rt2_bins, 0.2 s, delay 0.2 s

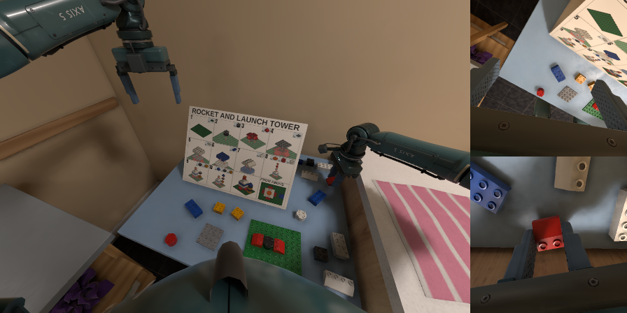R 496 -393 844, 0 0 -100, 99 -13 0, 30. L 560 208 1141, 0 1 -100, 0 -100 -1, 110. Base. Head -2 42. Camera 113 -2 1314, 75 -2 -66, -3 -100 0

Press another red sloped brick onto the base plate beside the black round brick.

0 99 153 130 129 129 86 208 128 128 128 128 128 128 0 128 128 128 128 128
